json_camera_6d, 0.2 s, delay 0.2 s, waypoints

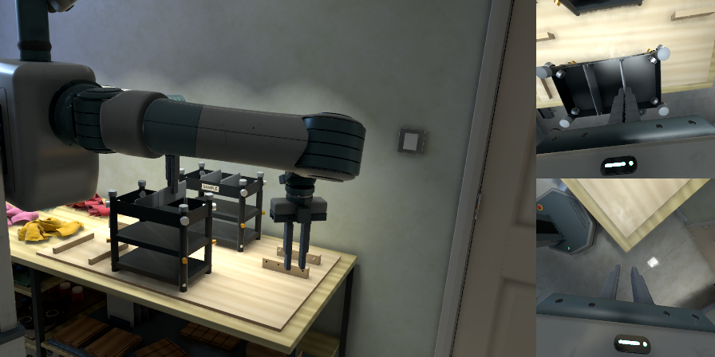R 65 210 1146, -5 96 26, 97 -2 25, 25. L -300 34 1461, -5 96 26, 91 15 -40, 2. Base. Camera 1511, 5 -96 -26
{"right": {"position": [0.065, 0.210, 1.146], "rotation": [-0.246, -0.263, 0.933, 0.968, -0.018, 0.250], "gripper": 0.025}, "left": {"position": [-0.300, 0.034, 1.461], "rotation": [0.420, -0.217, 0.881, 0.907, 0.149, -0.395], "gripper": 0.002}, "base": [0.000, 0.000, 0.000]}

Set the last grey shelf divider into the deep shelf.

{"right": {"position": [0.066, 0.210, 1.146], "rotation": [-0.246, -0.270, 0.931, 0.968, -0.017, 0.250], "gripper": 0.025}, "left": {"position": [-0.300, 0.044, 1.465], "rotation": [0.430, -0.218, 0.876, 0.901, 0.155, -0.404], "gripper": 0.000}, "base": [0.000, 0.000, 0.001]}
